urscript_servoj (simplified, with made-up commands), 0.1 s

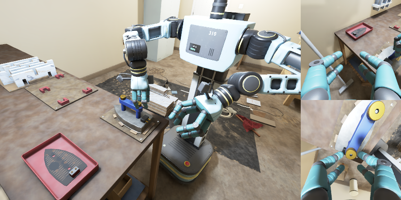R joints 83 14 -82 71 88 -92 -161, 518 -14 126, -8 9 -99, -79 -62 0, 32, tips 19 -24 131, 19 24 131, -19 24 131, -19 -23 131. L joints 71 73 -79 120 -124 36 -58, 563 201 179, 72 -39 -57, -48 -88 0, 39, tips 19 28 131, 19 -28 131, -19 -28 131, -19 28 131. Torso joints 697. Base. Camera 866 359 491, -60 -57 -57, -71 70 5
right: servoj([1.4561, 0.2411, -1.4286, 1.2436, 1.5432, -1.6033, -2.8087])
right: rq_move(182)
right: set_thumb([0.019, -0.024, 0.131])
right: set_index([0.019, 0.024, 0.131])
right: set_middle([-0.019, 0.024, 0.131])
right: set_ring([-0.019, -0.023, 0.131])
left: servoj([1.2456, 1.2672, -1.3729, 2.0950, -2.1607, 0.6346, -1.0142])
left: rq_move(165)
left: set_thumb([0.019, 0.028, 0.131])
left: set_index([0.019, -0.028, 0.131])
left: set_middle([-0.019, -0.028, 0.131])
left: set_ring([-0.019, 0.028, 0.131])
set_torso([0.697])
set_base([0.000, 0.000, 0.0000])

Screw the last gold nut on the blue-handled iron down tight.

right: servoj([1.4554, 0.2418, -1.4285, 1.2427, 1.5430, -1.6032, -2.8057])
right: rq_move(188)
right: set_thumb([0.019, -0.021, 0.131])
right: set_index([0.019, 0.022, 0.131])
right: set_middle([-0.019, 0.021, 0.131])
right: set_ring([-0.019, -0.022, 0.131])
